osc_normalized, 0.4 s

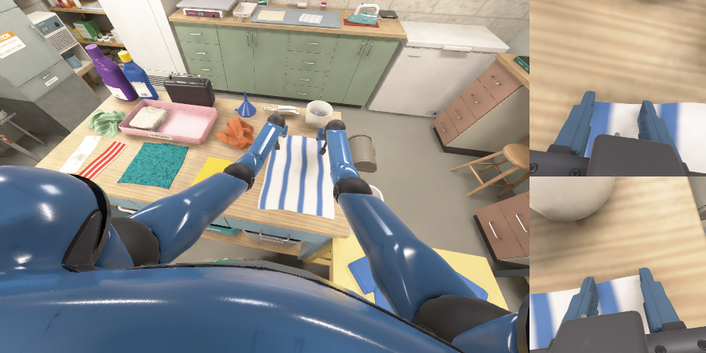R 814 -150 19, 57 0 -82, 0 -100 0, 48. L 798 90 19, 57 0 -82, -1 -100 0, 50. Base. Camera 96 15 709, 52 11 -85, 21 -98 0

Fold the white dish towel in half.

[0.003, 0.029, 0.000, -0.001, -0.001, -0.002, 0.36, -0.002, -0.027, 0.006, -0.001, -0.001, 0.007, 0.35, 0.000, 0.000, 0.000]
